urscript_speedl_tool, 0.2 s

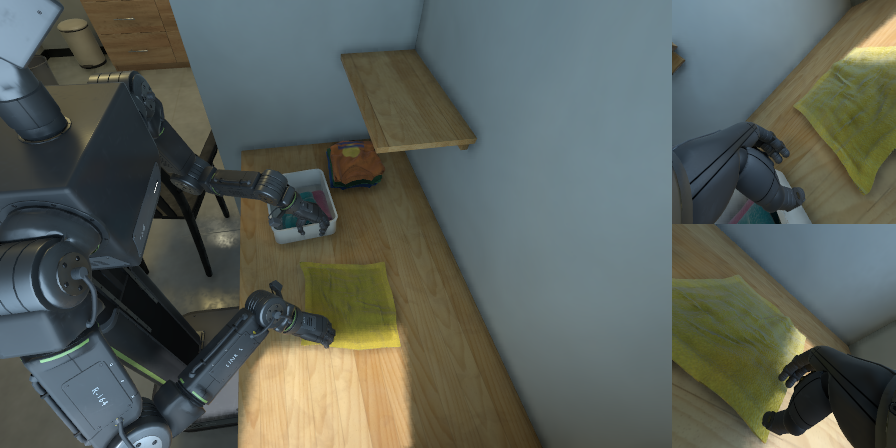R -40 826 302, 0 100 0, 100 0 1, 40, tips 13 13 105, 18 66 105, 3 65 105, -10 66 102, -23 68 92. L -57 767 579, -1 100 0, -100 -1 -6, 40, tips 13 -13 104, 18 -66 105, 4 -66 105, -10 -67 102, -23 -68 92. Base. Camera 864, 1 78 62, 100 -2 0

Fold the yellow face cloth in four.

speedl(in_tool([0.000, 0.000, 0.000, 0.00, 0.00, 0.00]), a=5) # right
rq_move(127) # right
set_thumb([0.000, 0.000, 0.000]) # right
set_index([0.000, 0.000, 0.000]) # right
set_middle([0.000, 0.000, 0.000]) # right
set_ring([0.000, 0.000, 0.000]) # right
set_little([0.000, 0.000, 0.000]) # right
speedl(in_tool([0.114, -0.005, 0.051, 0.01, 0.01, 0.11]), a=5) # left
rq_move(128) # left
set_thumb([0.000, 0.000, 0.000]) # left
set_index([0.000, 0.000, 0.000]) # left
set_middle([0.000, 0.000, 0.000]) # left
set_ring([0.000, 0.000, 0.000]) # left
set_little([0.000, 0.000, 0.000]) # left
set_base([0.000, 0.000, 0.00])
